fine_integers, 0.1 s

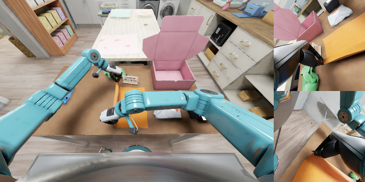R 275 126 898, 0 7 -100, 0 100 7, 0, tips 15 39 125, 16 52 126, 6 45 63. L 556 134 899, 0 7 -100, -32 94 7, 0, tips 11 -41 124, 17 -51 126, 7 -45 63. Base. Head 0 54. Camera 137 0 1365, 58 0 -81, 0 -100 0
27472,12624,89841,15,31388,1142,0,1468,3908,12531,1640,5219,12575,648,4518,6255,55555,13355,89949,-5092,30822,1143,0,1125,-4087,12442,1696,-5116,12554,665,-4462,6316,0,0,0,-15,9495

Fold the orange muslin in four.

27569,10324,90652,15,31338,2100,0,1698,5981,11734,2033,3315,11834,651,4446,6310,55551,10955,90760,-5066,30676,2077,0,1649,-5978,11737,1993,-3307,11771,667,-4464,6307,5,0,0,-15,9495
